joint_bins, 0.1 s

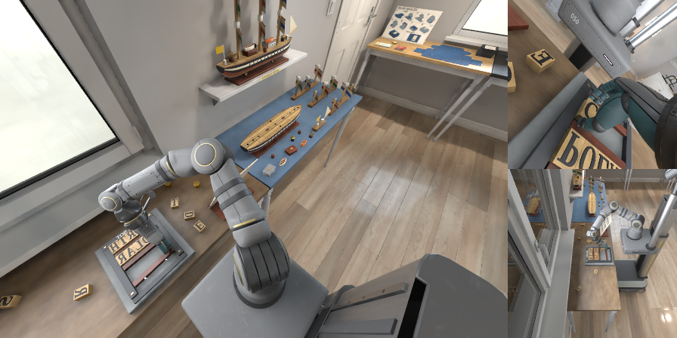R joints 27 65 65 94 -34 88 -130, 370 132 44, 0 1 -100, -100 1 0, 34, tips 13 16 104, 18 62 105, 4 63 105. Torso joints 489. Base. Head -48 50. Camera -9 101 698, 43 -49 -76, -75 -67 0

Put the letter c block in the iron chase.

128 128 128 128 128 128 128 105 128 125 128 128 130 128 128 130 128 128 128 128 128 128 128
